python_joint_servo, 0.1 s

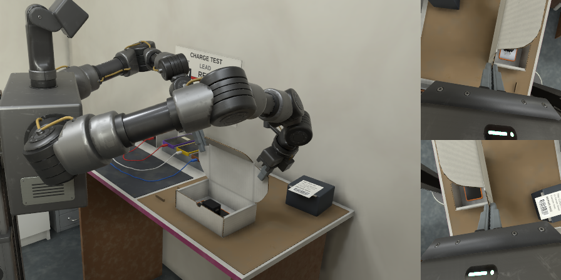R joints 116 20 -133 72 -35 55 -133, 627 -151 173, -13 49 -86, 91 40 8, 2. L joints 105 32 -92 117 -62 -1 -70, 523 87 174, 26 -43 -86, -91 -40 -8, 2. Torso joints 700. Base. Camera 86 -1129 690, 33 88 -35, 94 -34 5
right.servo_j([2.028, 0.351, -2.325, 1.262, -0.609, 0.959, -2.327])
right.gripper.move(0.002)
left.servo_j([1.827, 0.567, -1.613, 2.044, -1.090, -0.013, -1.225])
left.gripper.move(0.002)
torso.move(0.700)
base.move(0.000, 0.000, 0.000)

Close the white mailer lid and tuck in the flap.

right.servo_j([2.021, 0.373, -2.292, 1.284, -0.633, 0.921, -2.298])
right.gripper.move(0.000)
left.servo_j([1.827, 0.563, -1.613, 2.056, -1.096, -0.033, -1.179])
left.gripper.move(0.000)
